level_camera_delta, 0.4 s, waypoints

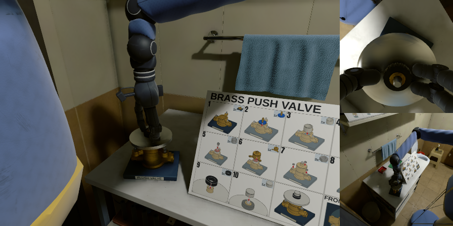R -77 347 605, 1 100 0, -34 0 94, 46, tips 0 -35 158, 15 33 160, -15 33 160. Camera 1276, -2 42 91, 100 4 0

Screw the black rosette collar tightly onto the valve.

R501499502500410500499t500500500i500500500m500500500
